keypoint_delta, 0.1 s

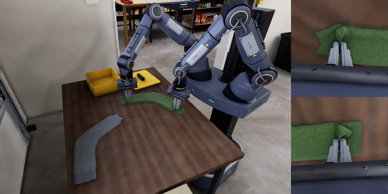R -107 613 872, 0 100 0, -98 0 -20, 3. L 171 614 785, 0 100 0, -71 0 71, 4. Base. Camera 631, 0 57 82, 100 1 0

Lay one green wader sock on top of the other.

R495501499528500506471500494 L503501496481499520520499480 B500500500
